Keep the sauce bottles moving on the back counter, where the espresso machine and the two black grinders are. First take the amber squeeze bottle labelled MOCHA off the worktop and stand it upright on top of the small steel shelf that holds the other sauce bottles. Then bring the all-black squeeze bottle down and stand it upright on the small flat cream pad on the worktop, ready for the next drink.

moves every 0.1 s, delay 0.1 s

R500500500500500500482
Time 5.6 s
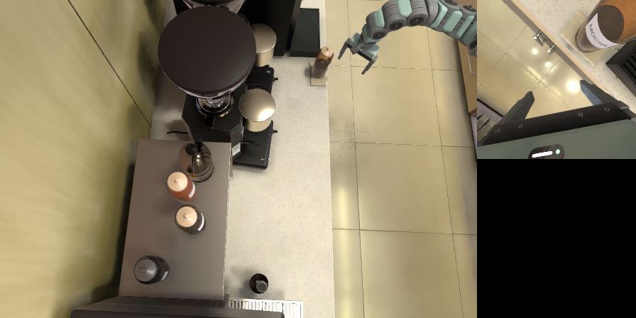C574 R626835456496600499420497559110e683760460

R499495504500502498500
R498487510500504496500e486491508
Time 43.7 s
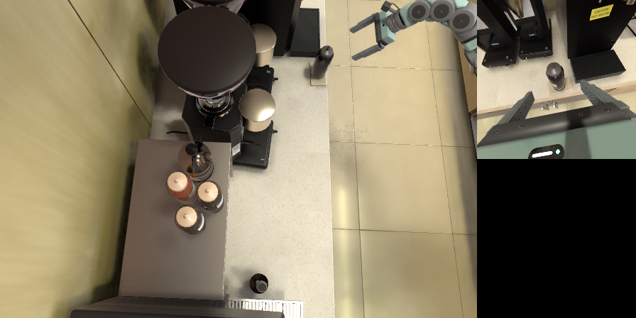C574 R612790450438579501502500600110e697740411

hold
hold
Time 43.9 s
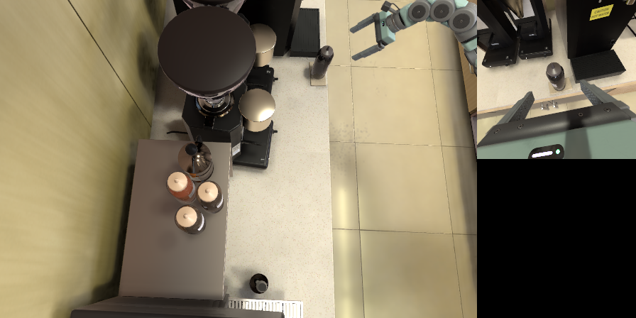C574 R612790450438579501502500600110e697740411

hold
hold
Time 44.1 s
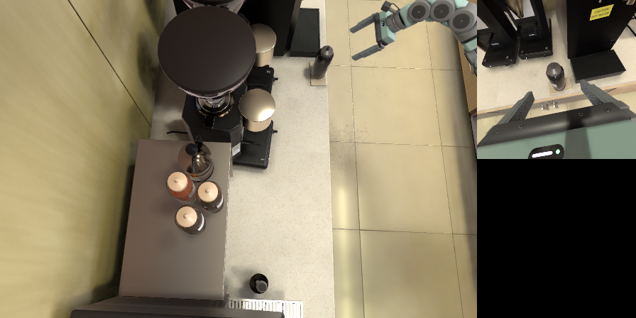C574 R612790450438579501502500600110e697740411

done
